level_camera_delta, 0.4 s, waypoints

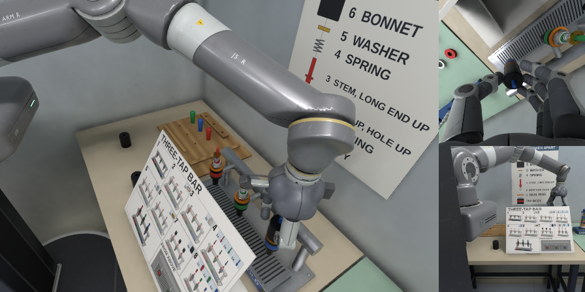R 161 486 318, 1 100 7, 12 -7 99, 37, tips 0 -28 176, 30 24 177, 0 32 179, -30 23 177. Camera 703, 4 65 76, 100 -6 0

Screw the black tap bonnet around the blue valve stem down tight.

R498500501500586501485t500506498i500500500m500495499r500500500
